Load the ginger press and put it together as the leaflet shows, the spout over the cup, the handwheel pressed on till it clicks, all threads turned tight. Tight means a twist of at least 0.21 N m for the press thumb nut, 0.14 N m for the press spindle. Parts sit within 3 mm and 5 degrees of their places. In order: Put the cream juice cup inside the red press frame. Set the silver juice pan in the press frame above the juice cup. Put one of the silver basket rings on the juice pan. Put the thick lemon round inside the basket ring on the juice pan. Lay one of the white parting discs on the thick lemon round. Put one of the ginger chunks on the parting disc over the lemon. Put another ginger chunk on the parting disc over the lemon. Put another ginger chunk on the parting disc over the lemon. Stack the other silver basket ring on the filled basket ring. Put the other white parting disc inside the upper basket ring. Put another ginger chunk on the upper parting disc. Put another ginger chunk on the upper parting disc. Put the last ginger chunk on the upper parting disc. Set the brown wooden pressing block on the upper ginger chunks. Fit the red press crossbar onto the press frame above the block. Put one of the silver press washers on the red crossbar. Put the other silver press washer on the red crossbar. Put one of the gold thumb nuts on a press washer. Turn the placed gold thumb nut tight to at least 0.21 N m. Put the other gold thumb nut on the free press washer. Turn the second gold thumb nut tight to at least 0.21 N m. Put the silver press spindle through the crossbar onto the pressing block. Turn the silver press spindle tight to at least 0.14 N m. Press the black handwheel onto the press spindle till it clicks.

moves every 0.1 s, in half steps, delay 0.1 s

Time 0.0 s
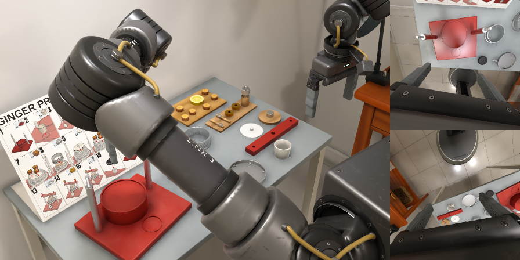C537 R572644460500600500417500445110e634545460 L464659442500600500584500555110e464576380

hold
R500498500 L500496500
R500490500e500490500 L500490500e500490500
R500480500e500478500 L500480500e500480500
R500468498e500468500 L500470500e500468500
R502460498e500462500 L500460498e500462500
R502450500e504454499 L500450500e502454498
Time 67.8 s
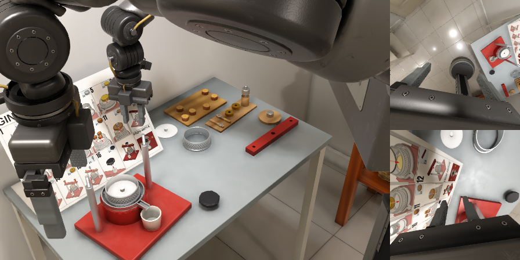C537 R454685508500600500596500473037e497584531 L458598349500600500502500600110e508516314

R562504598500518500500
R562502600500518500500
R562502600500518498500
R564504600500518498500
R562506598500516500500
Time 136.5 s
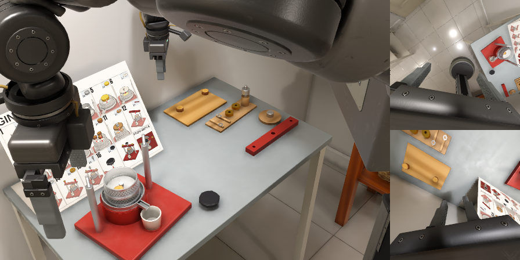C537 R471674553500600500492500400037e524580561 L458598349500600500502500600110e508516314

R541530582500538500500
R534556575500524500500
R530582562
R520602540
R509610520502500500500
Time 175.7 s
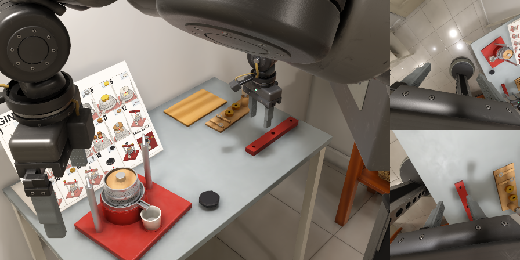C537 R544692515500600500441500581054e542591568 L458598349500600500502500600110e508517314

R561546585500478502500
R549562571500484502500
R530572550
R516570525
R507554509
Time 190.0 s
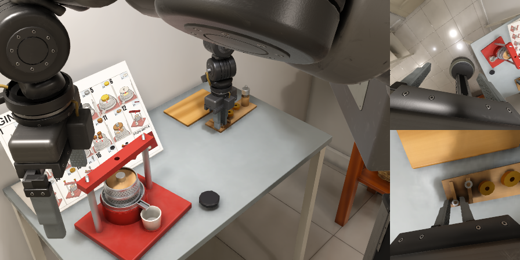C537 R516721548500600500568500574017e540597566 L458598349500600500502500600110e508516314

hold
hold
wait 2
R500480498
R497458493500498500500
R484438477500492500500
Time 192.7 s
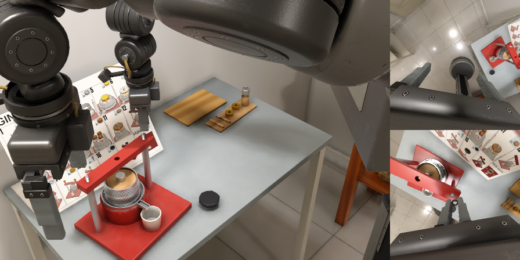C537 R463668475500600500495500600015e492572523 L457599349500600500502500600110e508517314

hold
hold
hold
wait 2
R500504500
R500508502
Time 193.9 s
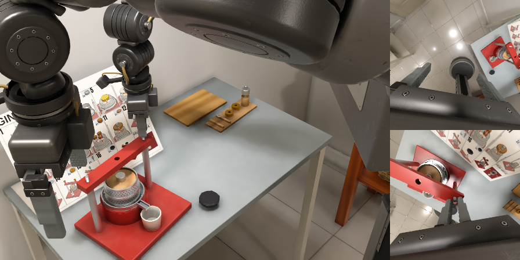C537 R462671475500600500495500600015e491575521 L458598349500600500502500600110e508517314

R500510500
R500510500
R500510500
R500512500
R500510500
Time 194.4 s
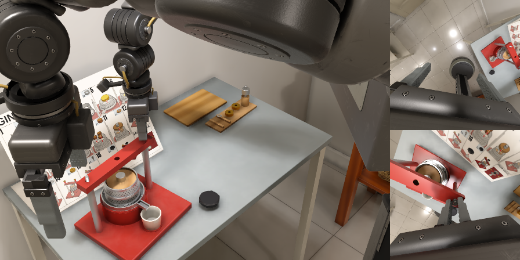C537 R462674474500600500495500600015e491577520 L458598349500600500502500600110e508517314

R502506500
R502502500500500500510
R502500500500500500509
hold
hold
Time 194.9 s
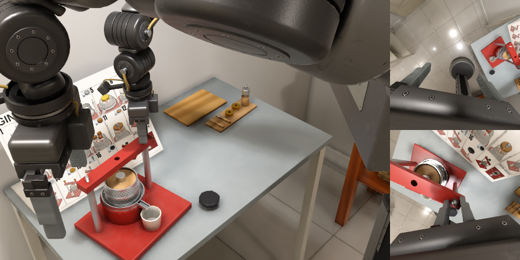C537 R462675474500600500495500600025e491578520 L458598349500600500502500600110e508517314

hold
hold
R500480500
R501460504
R512440522500506500500
R527436543500512500500e522452552
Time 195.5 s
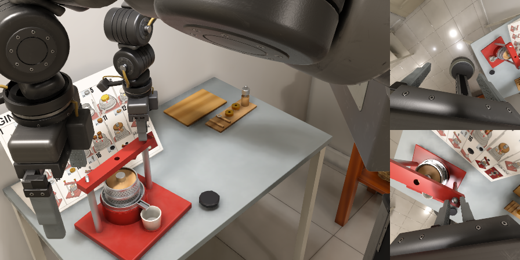C537 R462671475500600500495500600024e491575521 L457598349500600500502500600110e508517314

R543444570500516498500
R554456586500518498500
R559470597500518498500e559466593
R560474599500518500500e566462588
R561478598500518500500e573472585
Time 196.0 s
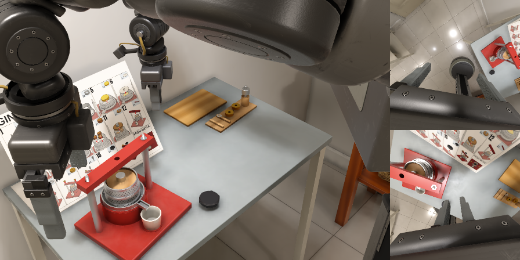C537 R473659491500600500508500600024e501566539 L458598349500600500502500600110e508517314

R561482598500518498500e581484587
R561486598500518498500
R562492600500518500500
R564500602500518500500
R561506604500518500500
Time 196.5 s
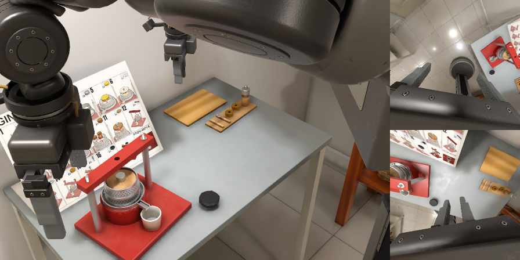C537 R487655515500600500523500597024e521562559 L458598349500600500502500600110e508516314

R560512599500518498500
R561518598500520498500
R561522598502520500500
R559528597502518500500
R558540591500518500500
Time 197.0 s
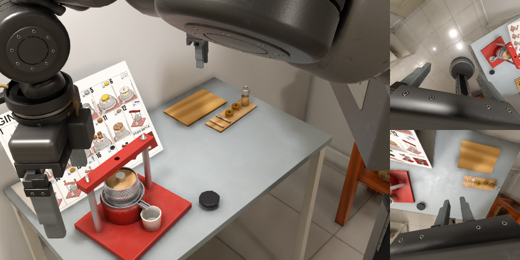C537 R502658540500600500539500592024e547567573 L458598349500600500502500600110e508516314

R553556584500518500500
R541578568500518500500
R530596550502518500500
R516606527502518500500
R506612513502518500500
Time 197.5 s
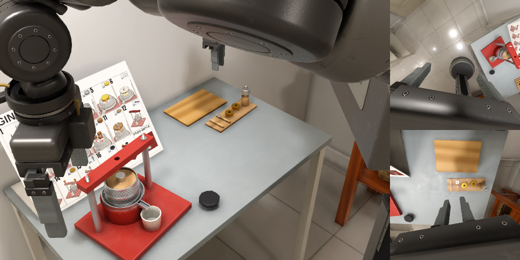C537 R514674558500600500552500585024e562572577 L458598349500600500502500600110e508516314

R500614502500518500500
R500616500500518502500
R500606498500516502500
R500590498500514502500
R499566496
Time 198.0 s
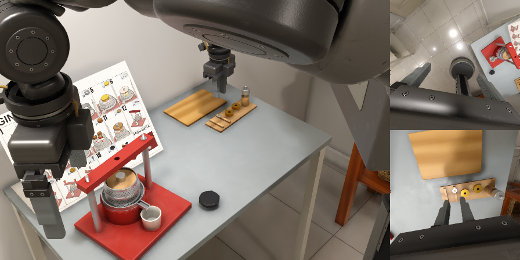C537 R515702561501600500564499577024e550582573 L457598349500600500502500600110e508516314

R501544496
R498522498
hold
hold
hold
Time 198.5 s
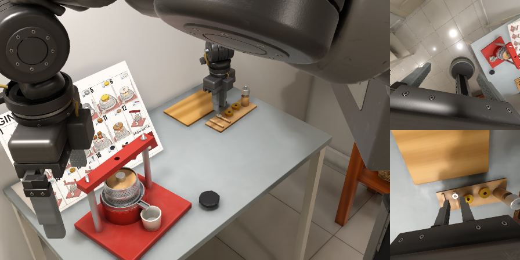C537 R515712560500600500567500574024e545589570 L458598349500600500502500600110e508516314

R499518496500502500500
R495534493
R495542493
R497534495
R500520498
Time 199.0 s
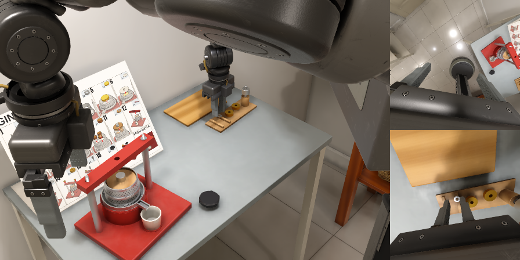C537 R514718559500600500568500574024e543592568 L458598349500600500502500600110e508516314

hold
R506500503
R507500505
R505506505
R502510502
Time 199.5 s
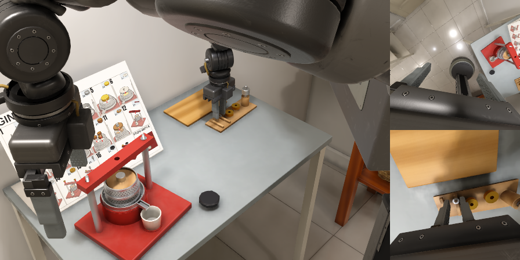C537 R515720560500600500568500574024e542594567 L458598349500600500502500600110e508516314

R500510500
hold
hold
hold
R500498500500502500487
hold
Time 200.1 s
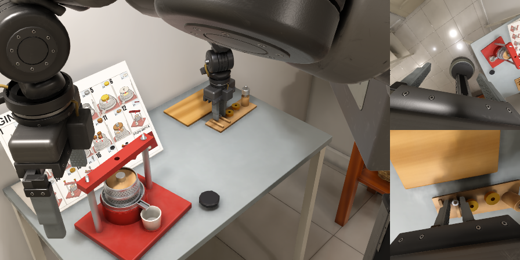C537 R515721560500600500568500574024e542595567 L458598349500600500502500600110e508516314

R500500500
hold
hold
R500500500500500500495
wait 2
R500482498502498500500
R495462493
R476448474500494500500
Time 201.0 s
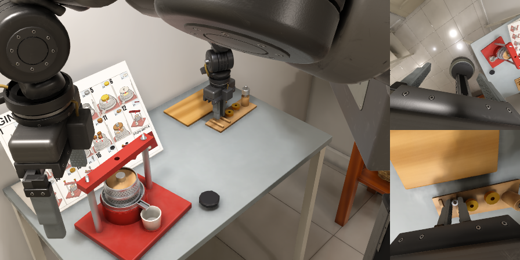C537 R515720560500600500568500573015e542595567 L458598349500600500502500600110e508516314

R457446452500492500500
R438450433500488500500
R428456423500488500500
R425460416500486498500
R425460416500486498500
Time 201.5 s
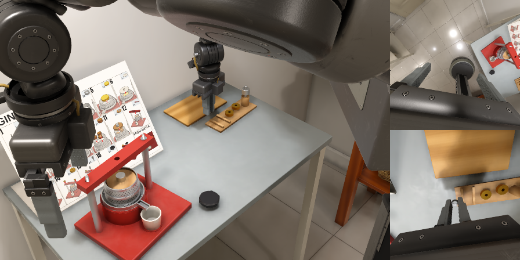C537 R504708548499600500562500578015e537589567 L458598349500600500502500600110e508516314

R425460416500486500500e428488459
R425460418500486500500
R425460416500486500500
R425460416500488500500
R425462416500488500500
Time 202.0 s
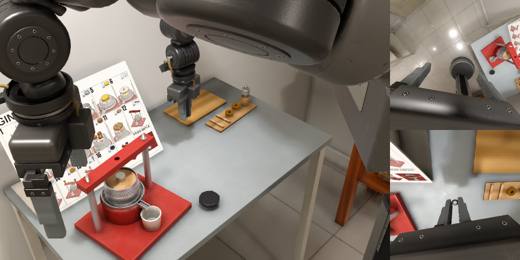C537 R486698528500600500553500585015e520587556 L458598349500600500502500600110e508517314

R425462416500486500500
R425460418500486500500
R425460416500486500500
R425460418500488500500e440478423
R425462416500486500500e438478412
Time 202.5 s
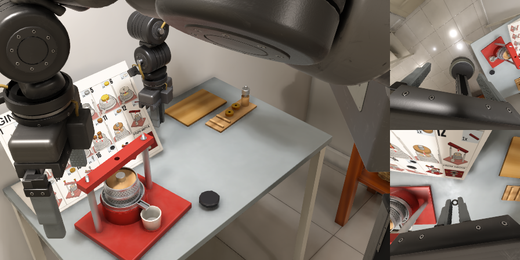C537 R467689508500600500543500590015e504584541 L458598349500600500502500600110e508517314

R425460416500486500500
R429462415500486500500
R432460413500488500500
R436462410500488500500
R443462403500488502500
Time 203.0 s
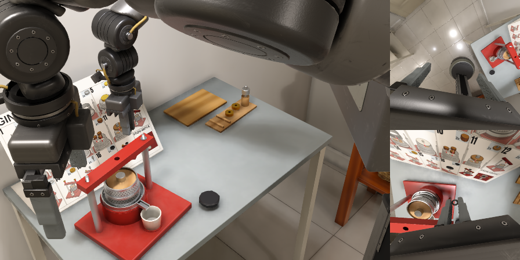C537 R449679487500600500532500595015e491579519 L457598349500600500502500600110e508517314

R452464399500486502500
R462466392500486500500
R470470391502486500500
R477472386502486500500
R482474389500488502500
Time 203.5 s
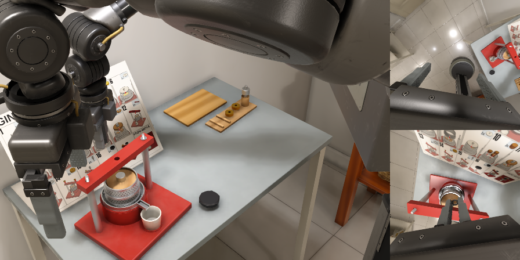C537 R438671462500600500521500598015e484576492 L458598349500600500502500600110e508517314

R485480396500488502500
R489488411500490500500
R492502438
R494510462
R496510485
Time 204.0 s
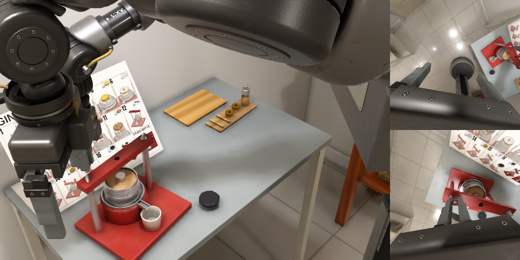C537 R434667439500600500512500599015e486577466 L458598349500600500502500600110e508517314

hold
hold
hold
hold
hold
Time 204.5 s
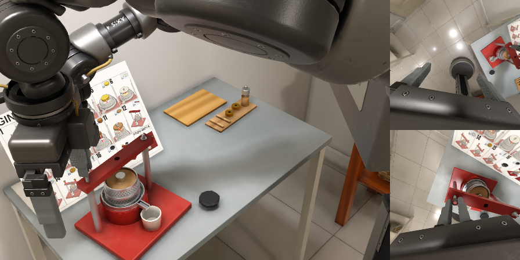C537 R434668437500600500513500599015e486579462 L458598349500600500502500600110e508517314

R500502498
R500504500
R500508500
R500510502
R500512500
